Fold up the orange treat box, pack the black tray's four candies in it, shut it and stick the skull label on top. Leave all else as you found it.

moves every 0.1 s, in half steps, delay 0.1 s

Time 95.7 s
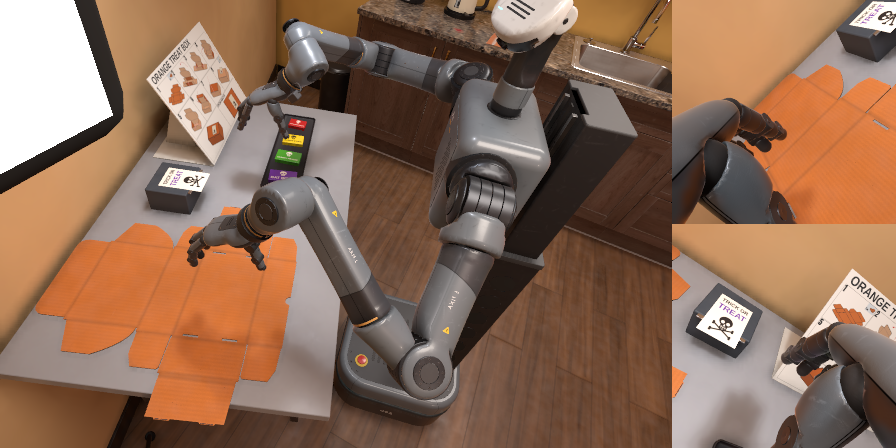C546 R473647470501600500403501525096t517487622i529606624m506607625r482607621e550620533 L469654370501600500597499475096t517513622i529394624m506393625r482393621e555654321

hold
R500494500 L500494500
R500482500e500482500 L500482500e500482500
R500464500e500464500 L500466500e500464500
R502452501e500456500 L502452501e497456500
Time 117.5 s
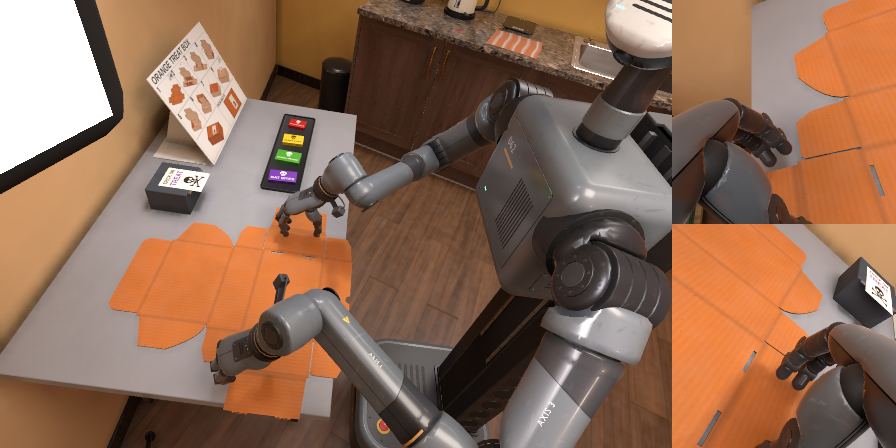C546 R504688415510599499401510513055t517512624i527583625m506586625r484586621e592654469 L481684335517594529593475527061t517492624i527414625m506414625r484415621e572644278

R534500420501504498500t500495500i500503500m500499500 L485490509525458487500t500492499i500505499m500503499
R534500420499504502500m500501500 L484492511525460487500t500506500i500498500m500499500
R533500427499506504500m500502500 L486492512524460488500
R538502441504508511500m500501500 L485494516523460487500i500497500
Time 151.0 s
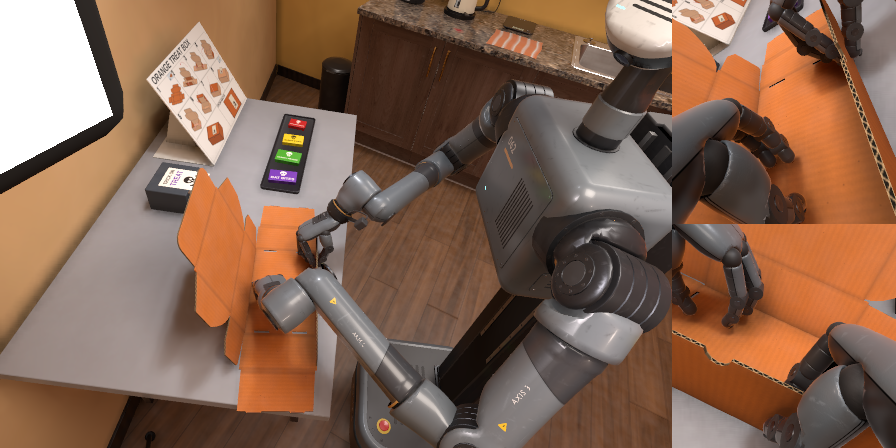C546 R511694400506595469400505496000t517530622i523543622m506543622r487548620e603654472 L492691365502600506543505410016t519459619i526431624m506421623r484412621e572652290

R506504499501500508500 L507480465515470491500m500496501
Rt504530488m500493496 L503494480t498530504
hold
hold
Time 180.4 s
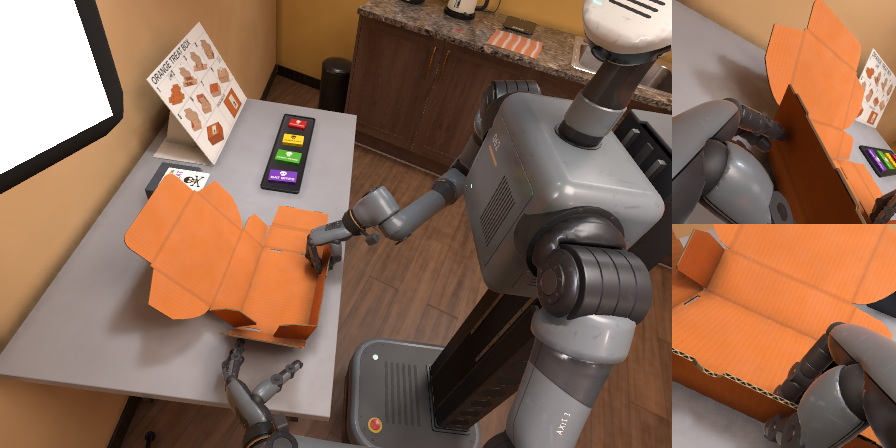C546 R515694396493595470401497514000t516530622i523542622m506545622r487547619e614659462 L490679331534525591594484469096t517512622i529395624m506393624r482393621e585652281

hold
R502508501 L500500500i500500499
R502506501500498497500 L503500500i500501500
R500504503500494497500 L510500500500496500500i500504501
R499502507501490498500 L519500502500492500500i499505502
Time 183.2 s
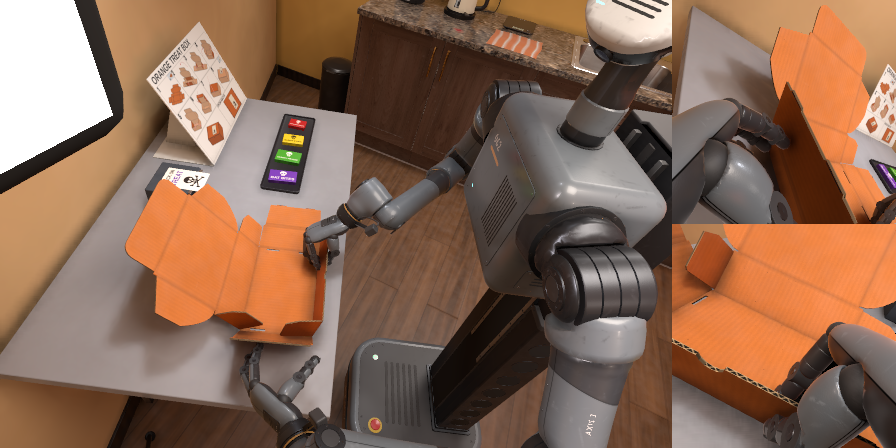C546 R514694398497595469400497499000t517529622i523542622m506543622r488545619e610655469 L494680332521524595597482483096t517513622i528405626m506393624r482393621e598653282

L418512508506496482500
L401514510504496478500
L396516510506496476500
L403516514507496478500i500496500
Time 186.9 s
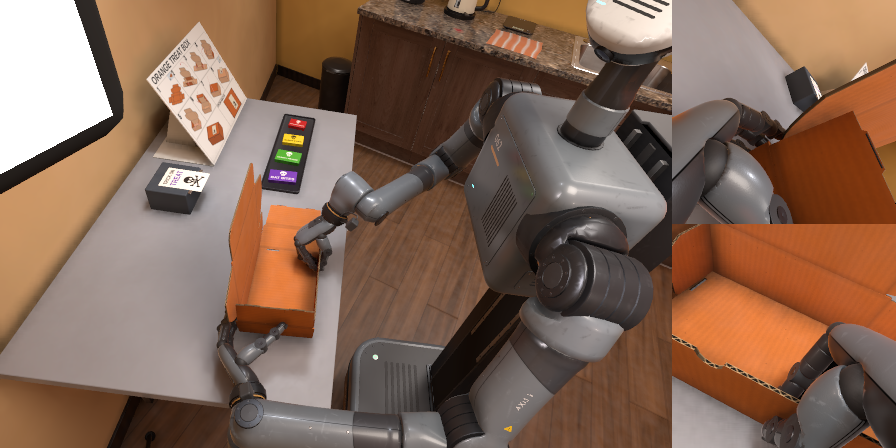C546 R511697398517593467402517499000t517527622i523540621m506541620r488545619e599656469 L482682353538495592588473462096t517513622i529394623m506393624r482390620e572657295

Lt501499500r500505502
hold
Lt501498500
Lt501498501r500505501
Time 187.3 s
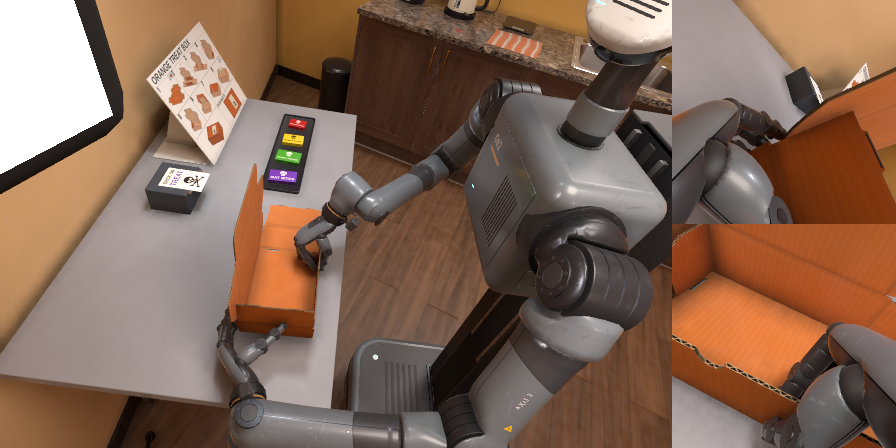C546 R511697398517593467402517499000t517527622i523540621m506541620r488545619e599656469 L482682352538495592588473462096t517513621i529394623m506393624r482391621e572657295

Lt501497501
Lt501497501r501506501
Lt501496501
Lt501496501
Lr501506502
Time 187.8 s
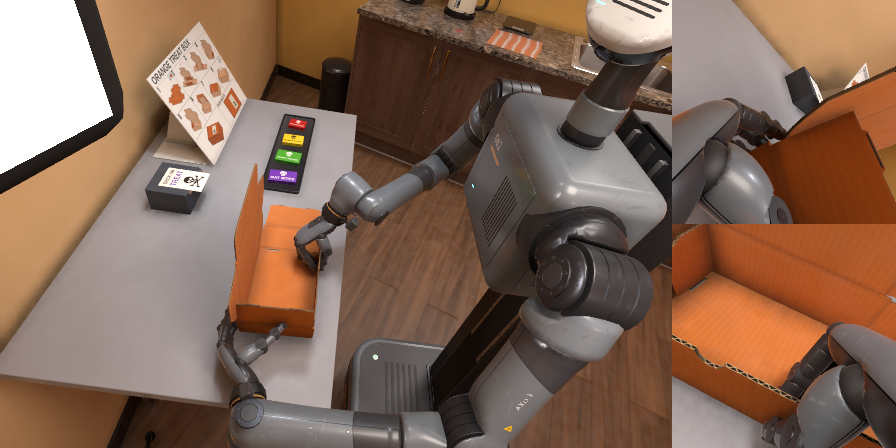C546 R511697398517593467402517499000t517527622i523540621m506541620r488545619e599656469 L482682353538495592588473462096t518511622i529394623m506393624r482392620e572657295

Lt501496501
hold
Lt500496501
Lr501507502
hold
hold
Lt500498500
L498504503r501507502
hold
Lr501508502
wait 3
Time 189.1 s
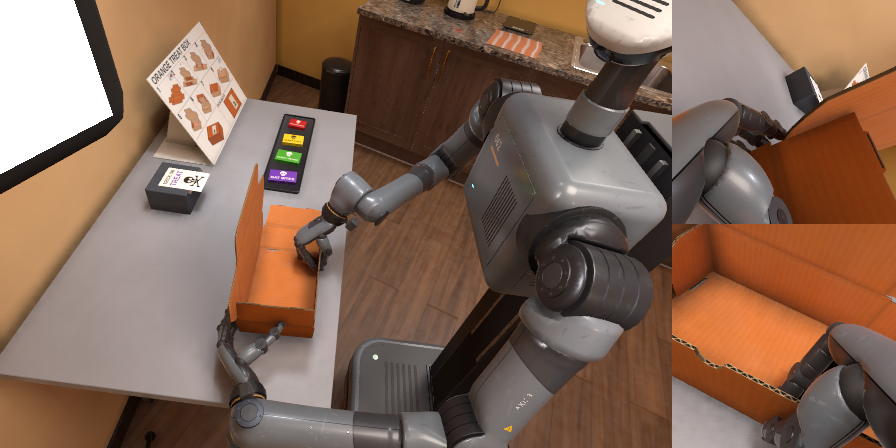C546 R511697398517593467402517499000t517527622i523540621m506541620r488545619e599656469 L482682353538495592588473462096t517510622i529394623m506393624r482393621e572657295

Lt500498501
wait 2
R508536503 L498504506496498499500t500498500r501508503
L500504510491492498500e523500487
R506534502 L505504514487488500500
L508506516485484506500
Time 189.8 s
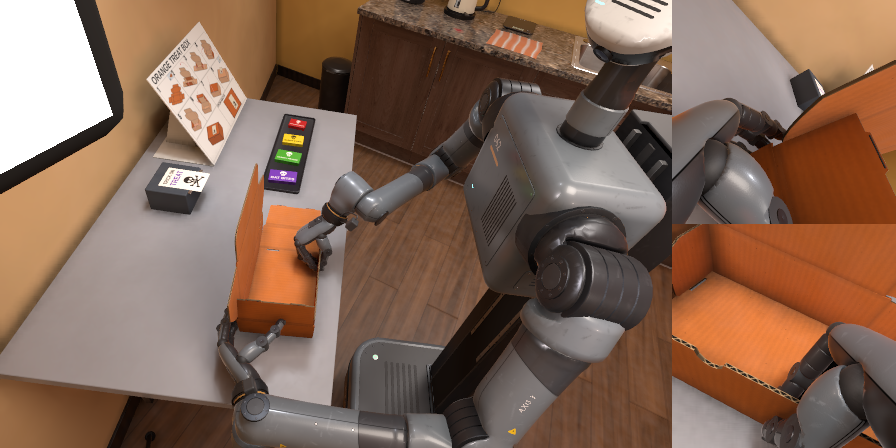C546 R511697398517593467402518499000t517527622i523540621m506541620r488545619e599656469 L482683354533501594591472468096t518509622i529394623m506393624r482394622e576657293

R506534502502500497500 L511508519487484510500t499499500r501507501
L512510517489484514500r501506501
L510512513490486513500
L509514515491488511500r500504501
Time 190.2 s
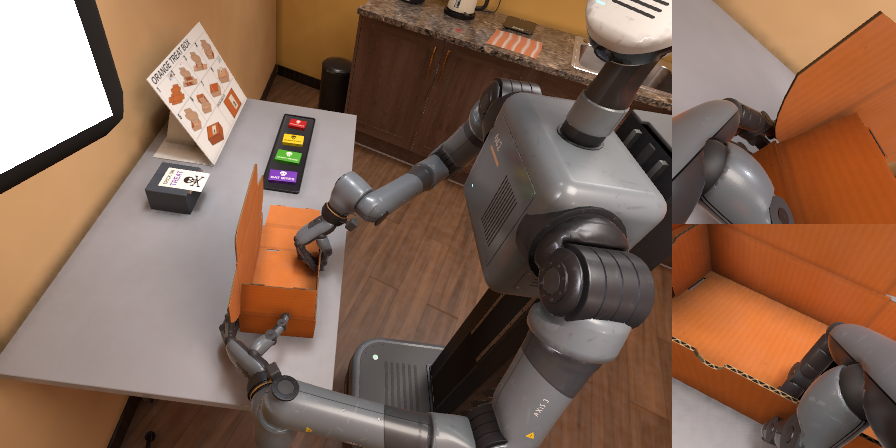C546 R512697398517593468402518499000t517527622i523540621m506541620r488545619e599656469 L484683355521512597596480481096t521510622i529394623m506393624r482396622e585659293

L508516519491488511500t495498500
L509518525490486510500t493497500r500501500
R506532502 L509518527490484510500t491497500
L507520531491482508500t489497500r500499499
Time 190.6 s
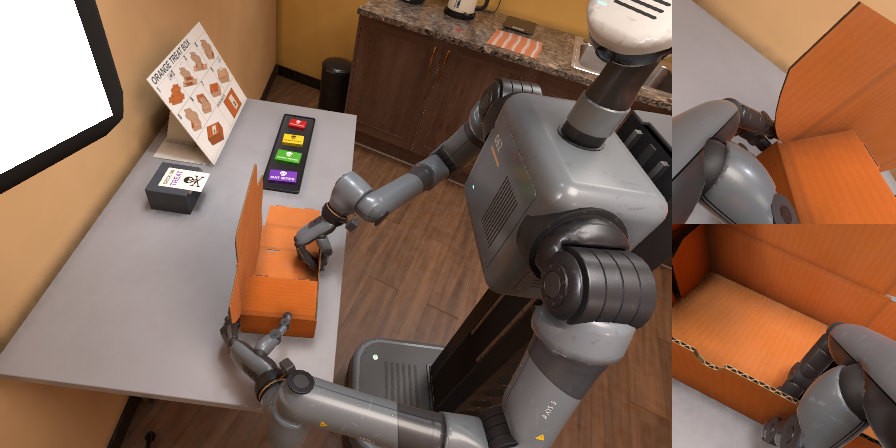C546 R512697398517593468402518499000t517527622i523540621m506541620r488545619e599656469 L484684355513518597598485489096t524510622i529394623m506393624r482397622e590659293

L506520532491480508500t488498500r500499499
L503520535491478508500t487497500r500498499
R505534504 L498518522492480507500t486497500r500498500
R506534502 L497516513492482507500t485496500
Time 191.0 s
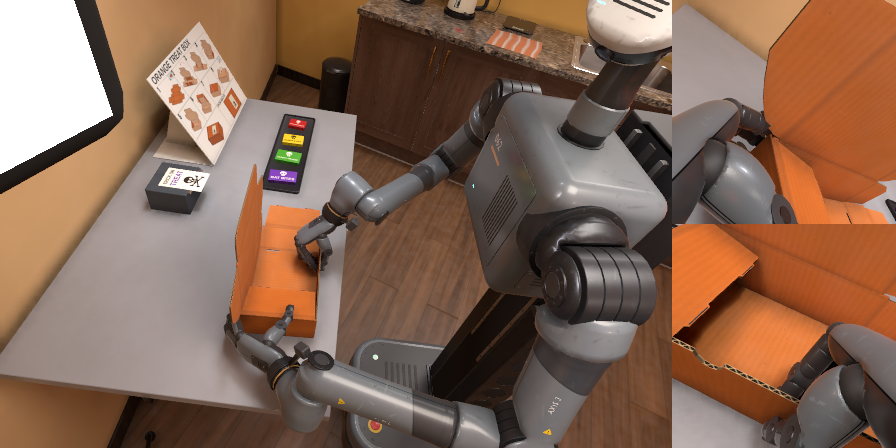C546 R512697399517593468402517499000t517527622i523540621m506541620r488545619e599656469 L484685358500524597599488503096t522512621i529394623m506393624r482394621e595660296

L498518516492484507500t484495500r500498500
L497518520495488506500t484494500
Lt483494499
hold
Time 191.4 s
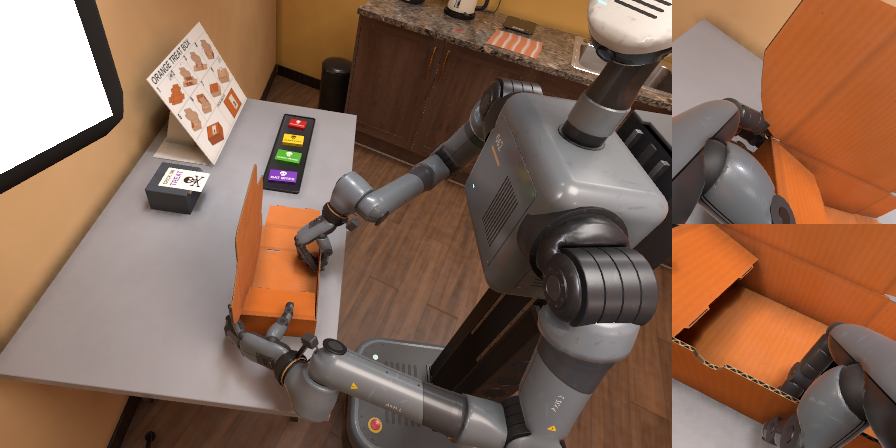C546 R512697399517593467402517499000t517527622i523540621m506541620r488545619e599656469 L484685359494526596599488509096t521512621i529393623m506393624r482393621e599661298

Lt483494499
hold
Lt482495499i500502500
hold
hold
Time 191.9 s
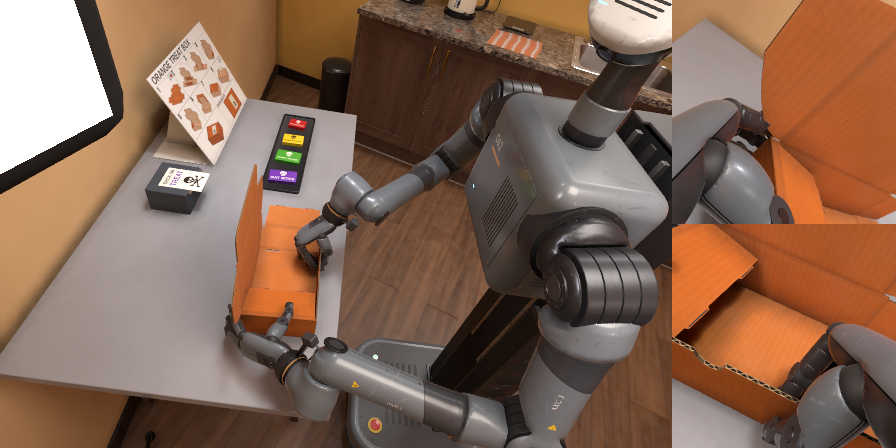C546 R512697399517593468402517499000t517527622i523540621m506541620r488545619e599656469 L484685359494526596599488510096t519511621i529394623m506393624r482393621e599661298

L499520512i500501500
Li500503501
Li500505502
Li499506502
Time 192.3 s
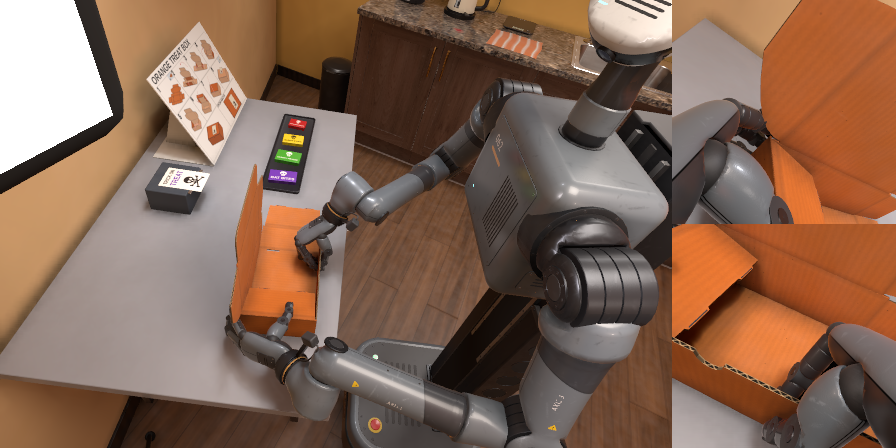C546 R512697399517593468402517499000t517527622i523540621m506541620r488545619e599656469 L484685359494526596599488510096t519511621i529397624m506393624r482393621e599661298

Li499507502
Li499507502
Li499506502
Li499506502
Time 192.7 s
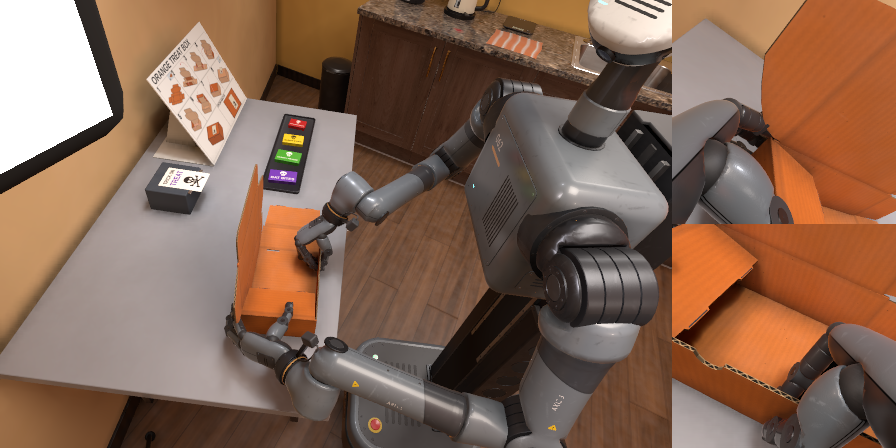C546 R512697399517593468402517499000t517527622i523540621m506541620r488545619e599656469 L484685359494526596599488510096t519511621i528400625m506393624r482393621e599661298

Li499508502
Lt484494499i499508501
hold
Li499506501
